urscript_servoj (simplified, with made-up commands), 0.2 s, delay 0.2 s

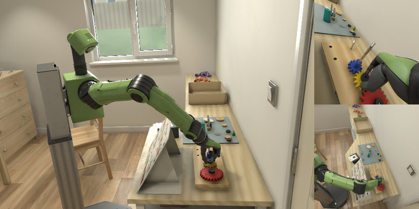R joints -50 119 87 8 115, 515 -480 68, 1 1 -100, 99 10 1, 16, tips 17 26 124, 15 69 125, 6 45 70, -10 42 62. Torso joints 621. Base. Camera -103 -1413 737, 35 88 -32, 92 -39 -6
servoj([-0.8783, 2.0699, 1.5133, 0.1383, 2.0001])
rq_move(214)
set_thumb([0.017, 0.026, 0.124])
set_index([0.015, 0.069, 0.125])
set_middle([0.006, 0.045, 0.070])
set_ring([-0.010, 0.042, 0.062])
set_torso([0.621])
set_base([0.000, 0.000, 0.0000])

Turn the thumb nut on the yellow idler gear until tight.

servoj([-0.8799, 2.0710, 1.5117, 0.1390, 2.0012])
rq_move(235)
set_thumb([-0.002, 0.032, 0.125])
set_index([0.033, 0.063, 0.125])
set_middle([0.006, 0.045, 0.069])
set_base([0.000, 0.000, 0.0003])
